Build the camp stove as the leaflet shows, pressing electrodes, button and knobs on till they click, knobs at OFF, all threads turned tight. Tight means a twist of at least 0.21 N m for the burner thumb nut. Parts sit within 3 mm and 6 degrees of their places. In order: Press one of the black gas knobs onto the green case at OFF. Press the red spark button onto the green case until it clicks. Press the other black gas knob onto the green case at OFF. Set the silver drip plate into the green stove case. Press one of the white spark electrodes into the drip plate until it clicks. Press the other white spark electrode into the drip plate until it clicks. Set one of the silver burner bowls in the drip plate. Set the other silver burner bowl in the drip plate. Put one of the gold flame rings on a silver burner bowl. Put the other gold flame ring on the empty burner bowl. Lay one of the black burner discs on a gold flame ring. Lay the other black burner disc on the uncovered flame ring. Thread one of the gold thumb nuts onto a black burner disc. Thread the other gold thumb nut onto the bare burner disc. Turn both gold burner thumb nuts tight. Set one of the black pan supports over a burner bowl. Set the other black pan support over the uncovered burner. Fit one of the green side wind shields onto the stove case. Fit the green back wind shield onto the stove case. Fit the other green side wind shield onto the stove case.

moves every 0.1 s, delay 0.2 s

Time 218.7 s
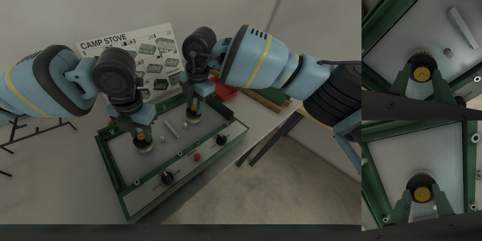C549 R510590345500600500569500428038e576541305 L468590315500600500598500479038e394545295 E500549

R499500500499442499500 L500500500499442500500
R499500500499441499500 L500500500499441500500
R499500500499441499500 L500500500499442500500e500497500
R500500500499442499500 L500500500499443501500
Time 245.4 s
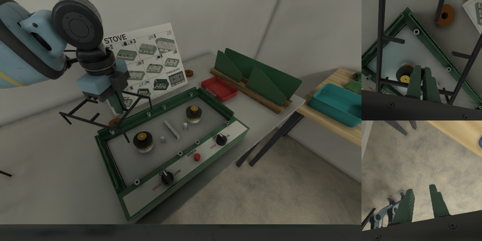C549 R660571323500600500597500478028e639538252 L457573327499600500535501594005e388536291 E500549

L564499509501518500500e557497521
L563499511501518500500e559495516
R500500500 L563499512501518500500e561494511
L562504512501518500500e561498506
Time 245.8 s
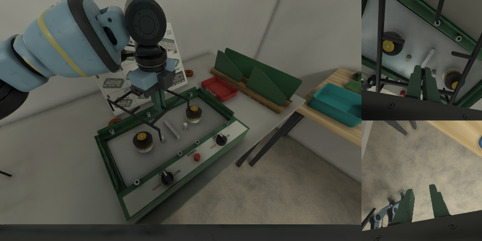C549 R660571323500600500597500478028e639538252 L485573330500600499560501580005e412535302 E500549

L560511512501517499500e561503502
L547519510501513499500e547507499
L526523506501506500500
L509518503
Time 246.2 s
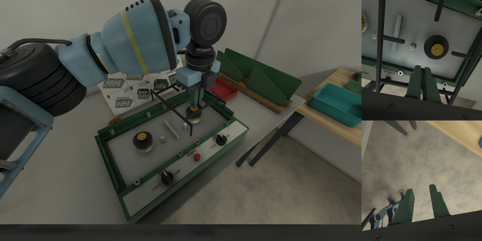C549 R660572323500600500597500478028e639538252 L512576335500600499579501562005e439534306 E500549

L501509501
hold
hold
L500499501
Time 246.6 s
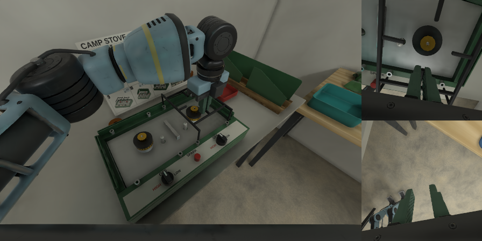C549 R660571323500600500597500478028e639538252 L517582336500600500580500559005e446537305 E500549

hold
hold
L500502499501501501500
L500506499
L500508500
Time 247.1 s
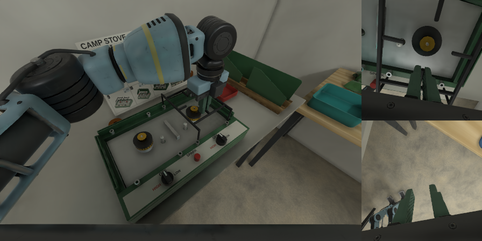C549 R660572323500600500597500478028e639538252 L516582336500600500580500560005e446537305 E500549

L500508500
L500509500
L500510500
L500506500
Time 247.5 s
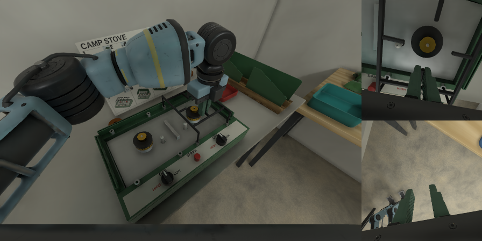C549 R660572323500600500597500478028e639538252 L517586336499600500581500559005e446539305 E500549

hold
hold
L500500500500500500523
hold
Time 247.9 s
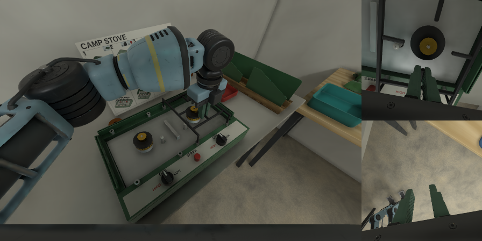C549 R660572323500600500597500478028e639538252 L517588336499600500581500559005e446541306 E500549

hold
hold
L500493500
L499480500
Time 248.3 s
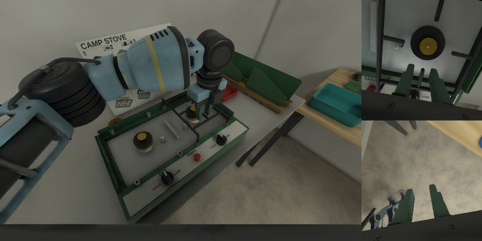C549 R660572323500600500597500478028e639538253 L517588336499600500581500559028e446541306 E500549

L492470502
L480466506500498500500
L466469510500487500500e474483501
L452477514500470500500e461484500
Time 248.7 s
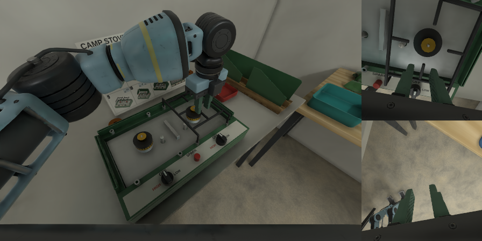C549 R660572323500600500597500478028e639538253 L514579337499600500581500559028e445537306 E500549

L443485515499461500500
L440491517499461500500
L440495517499464500500
L439495517500466500500
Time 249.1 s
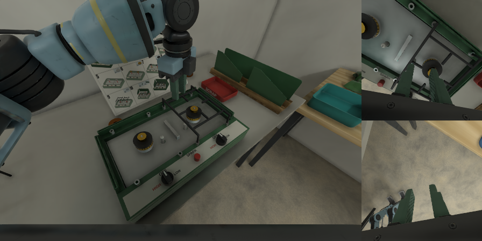C549 R660571323500600500597500478028e639538253 L493570343500600500547500588028e430531305 E500549

L439495517500466501500e461497490
L439496517499466501500e466495489
L440496517499467500500
L440495518500466500500
